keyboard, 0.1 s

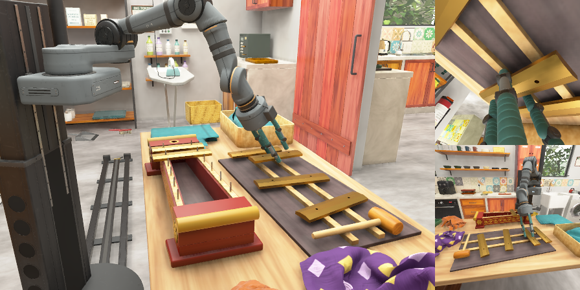R 197 382 1054, 51 83 21, -79 55 -27, 53. Base. Camera 440, 0 32 95, 100 0 0

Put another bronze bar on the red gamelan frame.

> a4 r21 s1 x13
